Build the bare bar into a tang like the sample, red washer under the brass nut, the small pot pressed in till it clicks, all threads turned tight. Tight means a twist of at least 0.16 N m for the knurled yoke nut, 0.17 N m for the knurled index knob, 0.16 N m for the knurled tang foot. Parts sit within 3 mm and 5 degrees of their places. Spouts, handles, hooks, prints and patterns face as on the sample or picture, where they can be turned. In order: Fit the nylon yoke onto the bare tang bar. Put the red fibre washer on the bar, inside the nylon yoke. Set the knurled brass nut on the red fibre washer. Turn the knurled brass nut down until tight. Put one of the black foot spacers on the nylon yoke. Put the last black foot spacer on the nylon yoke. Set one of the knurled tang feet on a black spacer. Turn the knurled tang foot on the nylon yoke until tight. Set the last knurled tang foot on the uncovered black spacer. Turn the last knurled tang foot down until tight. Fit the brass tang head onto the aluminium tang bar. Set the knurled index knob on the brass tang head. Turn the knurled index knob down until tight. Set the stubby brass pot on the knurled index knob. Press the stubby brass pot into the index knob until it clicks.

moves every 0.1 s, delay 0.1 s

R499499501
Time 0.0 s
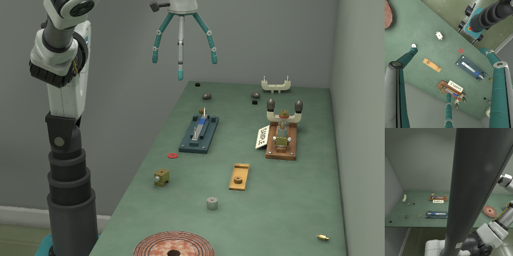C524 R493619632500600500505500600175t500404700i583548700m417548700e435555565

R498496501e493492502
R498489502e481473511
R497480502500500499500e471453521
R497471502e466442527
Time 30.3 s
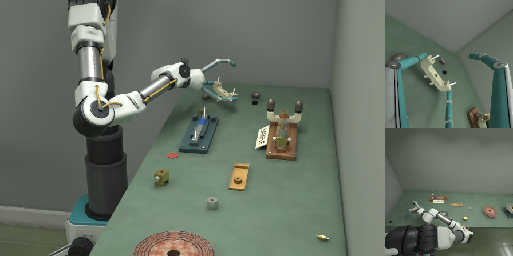C524 R529673756574523563567467433126t500430700i557533700m438537699e428657634

R498514508495497482500t500515500i485491500m522486501e471521519
R499512505t500511500i492496500m515488501e481513513
Rt500508501i501501501m508488501e490505506
R499503502t500506501i507504501m504488501
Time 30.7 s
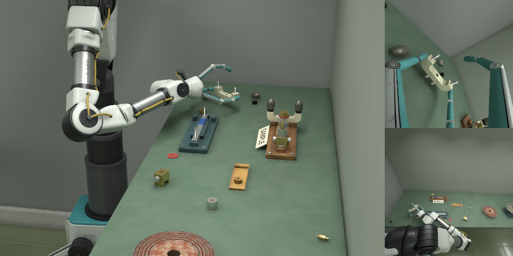C524 R528677758576513564562452437114t500432699i545526700m442539699e418665641

R499501501t500505501i508504500m503490501
Rt500505500i506503499m503492500
Rt500504500i505503499m504494500
Rm505496500
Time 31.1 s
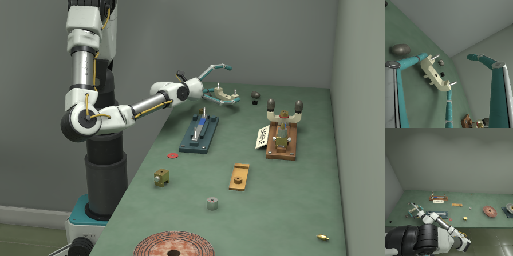C524 R528678758576512564561452437123t500430699i554531700m438536699e417666642

Rt500503501i503502500
Rm505497501
Rm504496501
Rt500506500i497498500m507494501
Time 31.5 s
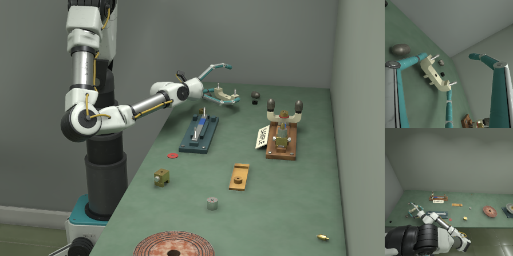C524 R528678758576512564561452437126t500430699i557533700m438537699e417665642

R499499501t500510500i491495500m514490501
R499501501t500514500i486492500m520487501
R499504501t500510501i493496500m514489501
R499506501t500507501i502501500m508489501
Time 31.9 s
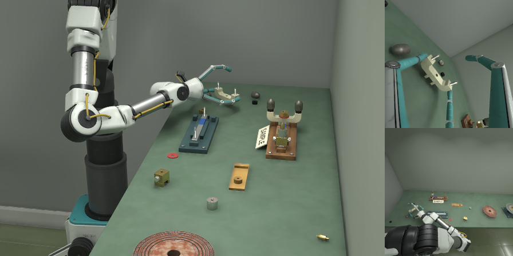C524 R528678758576512564561452437115t500432699i546527700m442538699e417665642

R499507501t500506501i507504500m504489501
R499506501t500505501i507504500m503491501e495503503
R499505501t500505501i506503500m503493501e494503503
R499503501t500504501i504502500m504495501e495502502
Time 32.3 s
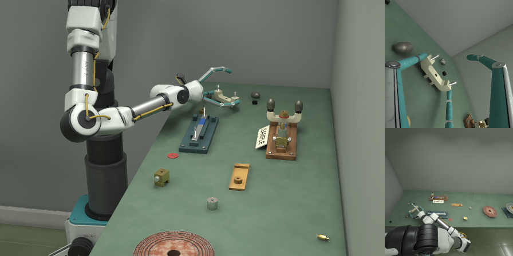C524 R528680758576513564561452437122t500430699i553530700m439536700e416666642

Rt500504500i503502500m504495500e498499500
Rt500506500i498499500m508493500
Rt500511500i492495500m513488500
Rm511488501
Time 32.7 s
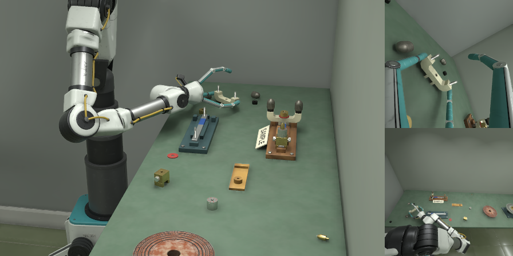C524 R528681758576512564561452437122t500430699i554531700m440537699e415667644

Rt500508501i497498500m507490501
Rt500503500i503502500m503496500
Rt500499500i505503500m499500500
Rt500498500i505503500m499500500
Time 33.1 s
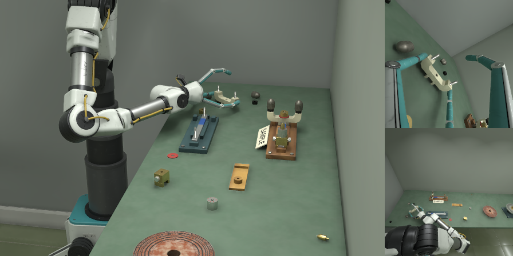C524 R528681758576512564561452437119t500430699i550529700m440538699e415667644

Rt500497500i504503500m498500500
Rt500497500i504502500m498500500
Rt500496500i505503500m496501500
Rt500492500i513507499m491503500
Rt500492500i513508499m491503500
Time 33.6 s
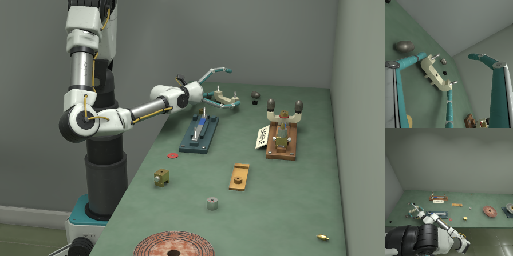C524 R528681758576512564561452437129t500426699i557533700m438539699e415667644

Rm495501500
Ri504502500
hold
hold
hold
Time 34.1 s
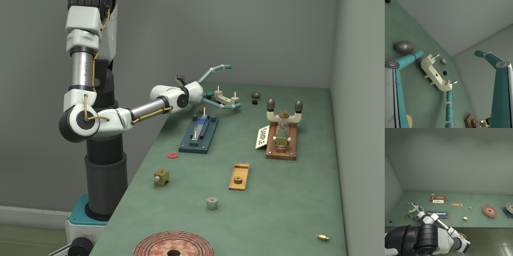C524 R528681758576512564561452437150t500418699i570540700m430541699e415667644

R499495501
R499490501
R499483501
R499477501e497501501
R500472501e495503503
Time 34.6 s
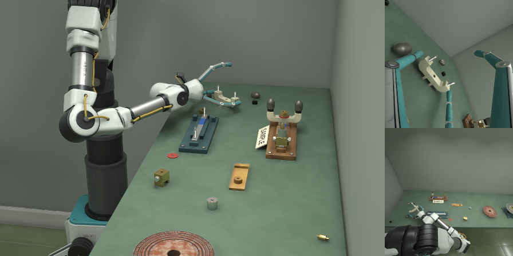C524 R528678758576512564561452437150t500418699i570540700m430541699e415667643

R499472501e494505505
R499475501500500499500e495503505
R499481502
R499488501
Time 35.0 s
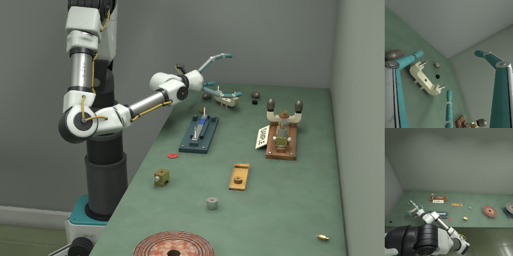C524 R528670758576512564561452437150t500418699i570540700m430541699e414668645

hold
R499497501
hold
hold
R500494502496500501500t500507500i495497500m505496500
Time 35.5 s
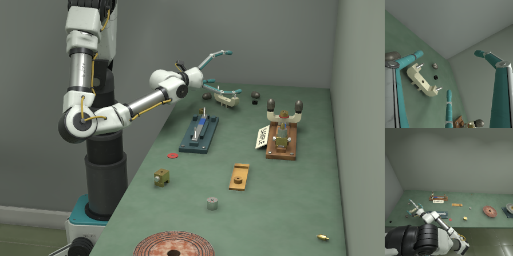C524 R528668758576512564561452437150t500418699i570540700m430541699e413669646

R500488502491499502500t500512500i490495500m510494500
R501481502483498504500t500513500i490494500m511493500
R501479503476496506500t500513500i490494500m511494500
R501482503470494508500t500513500i490494500m511494500
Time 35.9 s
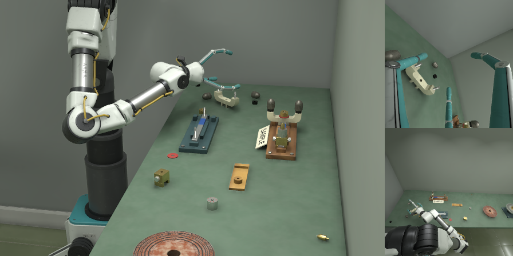C524 R529665758574521564563447444125t500432699i560535700m440534699e416669647

R501487503467493510500t500513500i490494500m511494500
R501493503466491511500t500513500i489494500m511494500
R502498503465489512500t500513500i489494500m511494500e587482513
R502501503466487512500t500512500i489494500m511494500
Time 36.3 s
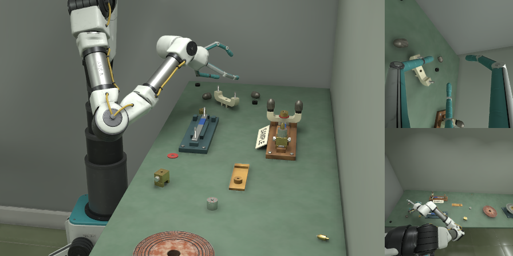C524 R529663758566549557572438469092t500449699i547527699m454527699e437668648

R503503504466486513500t500512500i490494500m510494500
R503505504467484514500t500512500i490494500m510494500
R503505504468483515500t500505500i490494500m510494500
R503506505470482516500t500505500i496498500m504498500
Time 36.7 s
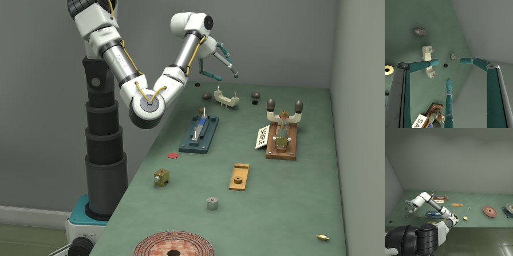C524 R529667759547578541583445508059t500466699i532518700m469518699e470657658

R503506505471481516500i496498500m504498500e563455527
R504506506473480517500i496498500m503498500e560446523
R504507505474479518500t500507499i490494498m510494498e556440521
R505507505476479519500t500501500i499499500m501499500e549440522
